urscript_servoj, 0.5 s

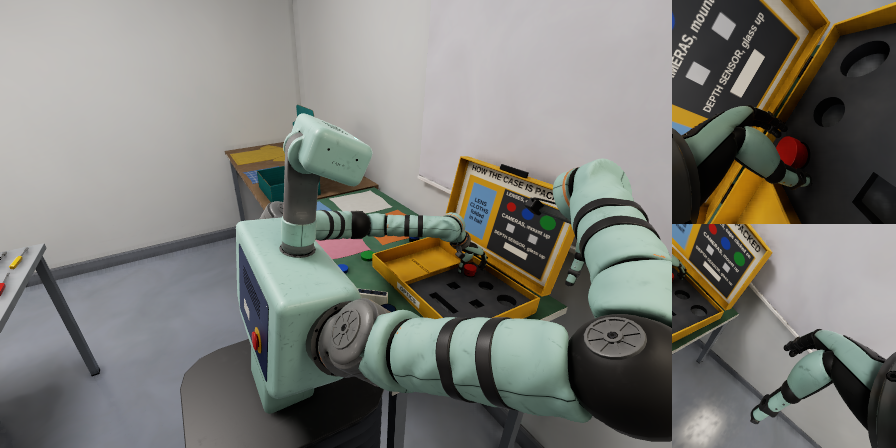R joints 143 92 -109 113 -108 83 -156, 484 -283 1181, 0 0 -100, 100 0 0, 81, tips 13 -10 103, 18 89 104, 3 90 105. L joints 69 33 -49 65 62 -71 49, 688 145 861, 4 8 -100, -97 22 -2, 65, tips 12 0 105, 18 -77 105, 3 -78 106. Torso joints 222. Base. Camera -116 -555 1556, 36 81 -46, 90 -43 -4
servoj([2.4995, 1.6036, -1.9052, 1.9725, -1.8778, 1.4490, -2.7181]) # right
rq_move(0) # right
set_thumb([0.013, -0.010, 0.103]) # right
set_index([0.018, 0.089, 0.104]) # right
set_middle([0.003, 0.090, 0.105]) # right
servoj([1.2095, 0.5811, -0.8620, 1.1273, 1.0803, -1.2363, 0.8470]) # left
rq_move(50) # left
set_thumb([0.012, 0.000, 0.105]) # left
set_index([0.018, -0.077, 0.105]) # left
set_middle([0.003, -0.078, 0.106]) # left
set_torso([0.222])
set_base([0.000, 0.000, 0.0000])

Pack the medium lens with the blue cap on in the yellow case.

servoj([1.2466, 0.6266, -0.8289, 1.2035, 1.1541, -1.3484, 0.8847]) # left
rq_move(46) # left
set_thumb([0.012, 0.000, 0.104]) # left
set_index([0.018, -0.078, 0.105]) # left
set_middle([0.004, -0.079, 0.105]) # left
set_base([0.000, 0.000, 0.0003])
